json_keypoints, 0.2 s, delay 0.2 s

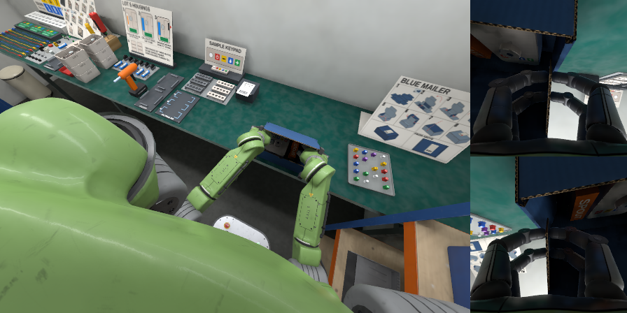R 551 -110 116, 76 0 -65, 8 99 9, 1, tips 18 -10 130, 18 7 130, -18 8 130, -18 -9 131. L 548 114 117, 76 0 -65, -8 99 -9, 1, tips 18 10 130, 18 -8 129, -18 -8 130, -18 9 130. Base. Camera 87 30 721, 42 22 -88, 46 -89 0
{"right": {"points": [459.3, -109.2, 193.1, 550.0, -120.2, 114.6, 551.8, -99.0, 116.5], "thumb": [18.0, -9.8, 130.3], "index": [18.4, 7.5, 130.1], "middle": [-18.4, 8.0, 130.3], "ring": [-18.4, -9.1, 131.0]}, "left": {"points": [456.7, 113.9, 195.0, 547.5, 124.6, 116.4, 549.1, 103.5, 118.3], "thumb": [17.9, 9.7, 129.8], "index": [18.4, -7.5, 129.3], "middle": [-18.4, -8.3, 129.8], "ring": [-18.4, 8.9, 130.1]}, "base": [0.0, 0.0, 0.000]}

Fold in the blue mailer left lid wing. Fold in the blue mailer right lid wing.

{"right": {"points": [460.3, -109.1, 192.3, 550.2, -130.1, 112.8, 553.6, -88.9, 116.6], "thumb": [18.0, -19.0, 130.3], "index": [18.4, 19.4, 130.1], "middle": [-18.4, 19.7, 130.5], "ring": [-18.4, -20.0, 130.7]}, "left": {"points": [458.1, 114.0, 192.8, 548.0, 134.8, 113.3, 551.2, 93.6, 117.0], "thumb": [17.9, 19.5, 130.4], "index": [18.4, -18.5, 130.3], "middle": [-18.4, -18.2, 129.9], "ring": [-18.4, 20.3, 130.3]}, "base": [0.2, 0.0, 0.000]}
